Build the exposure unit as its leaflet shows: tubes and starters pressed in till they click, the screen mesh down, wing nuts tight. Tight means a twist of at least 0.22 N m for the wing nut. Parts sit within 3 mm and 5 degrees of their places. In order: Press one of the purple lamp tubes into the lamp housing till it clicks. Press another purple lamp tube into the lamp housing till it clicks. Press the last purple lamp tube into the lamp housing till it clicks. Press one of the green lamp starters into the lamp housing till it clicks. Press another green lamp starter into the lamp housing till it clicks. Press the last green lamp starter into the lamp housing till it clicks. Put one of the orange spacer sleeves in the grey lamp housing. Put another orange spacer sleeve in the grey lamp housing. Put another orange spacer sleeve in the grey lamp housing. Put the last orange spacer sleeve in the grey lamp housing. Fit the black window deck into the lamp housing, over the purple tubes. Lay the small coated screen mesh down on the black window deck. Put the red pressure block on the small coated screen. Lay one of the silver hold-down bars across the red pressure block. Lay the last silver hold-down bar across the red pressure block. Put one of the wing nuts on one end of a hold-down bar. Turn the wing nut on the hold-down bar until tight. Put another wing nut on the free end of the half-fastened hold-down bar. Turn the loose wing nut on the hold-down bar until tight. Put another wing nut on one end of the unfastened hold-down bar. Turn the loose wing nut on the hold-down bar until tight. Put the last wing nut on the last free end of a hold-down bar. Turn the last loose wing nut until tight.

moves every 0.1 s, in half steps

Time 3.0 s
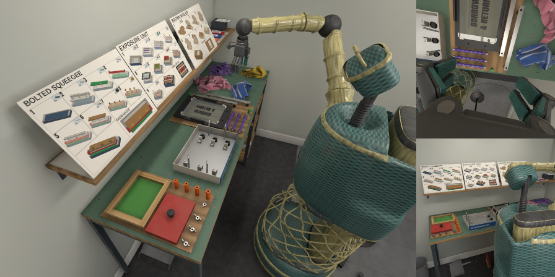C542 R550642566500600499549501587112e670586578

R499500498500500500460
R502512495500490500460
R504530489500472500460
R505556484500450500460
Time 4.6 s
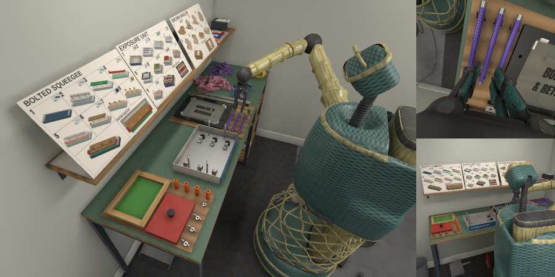C542 R555702549500600500407500536030e662616597

R501520497
R499512498
R499508498
hold
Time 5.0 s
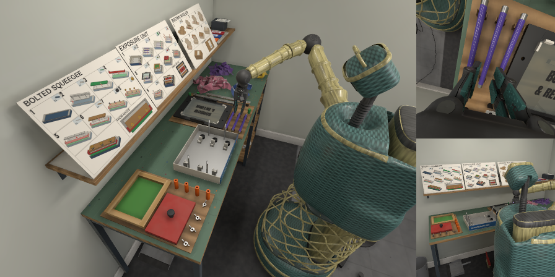C542 R555705549500600500407500536030e660617597

R500502500
hold
R500500500500498500500
hold
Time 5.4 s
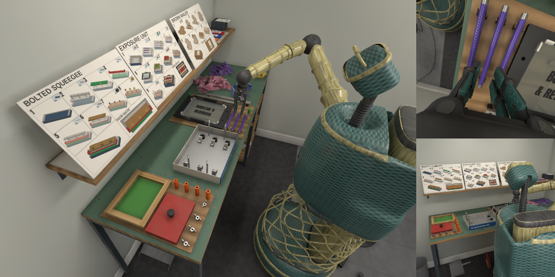C542 R555705549500600500406500535030e661617597

hold
R495514485
R489528470e470506499
R484540463
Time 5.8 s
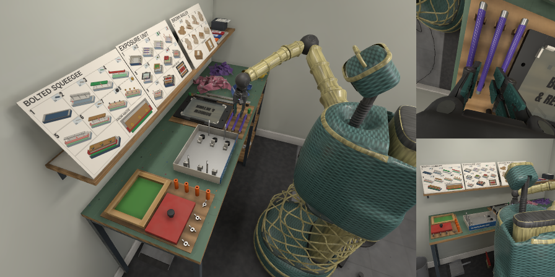C542 R554709545500600500406500535030e657617597

R484546463
R491542473
R496534488
R501524497
